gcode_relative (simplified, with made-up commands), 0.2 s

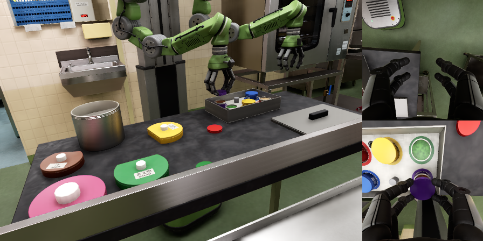R 421 -16 95, 0 0 -100, -14 -99 0, 35, tips 19 -25 146, 18 26 146, -18 26 146, -18 -26 146. L 428 441 125, 0 0 -100, 14 99 0, 54, tips 19 35 147, 18 -35 146, -18 -35 146, -18 36 147. Base. Camera 1144 -657 376, -79 48 -39, 54 84 -7

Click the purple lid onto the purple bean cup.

T1 G91 G1 X-0.4 Y0.3 Z-14.6 A0.0 B0.0 C0.0 S20.2
T2 G91 G1 X0.0 Y0.0 Z0.0 A0.0 B0.0 C0.0 S53.6
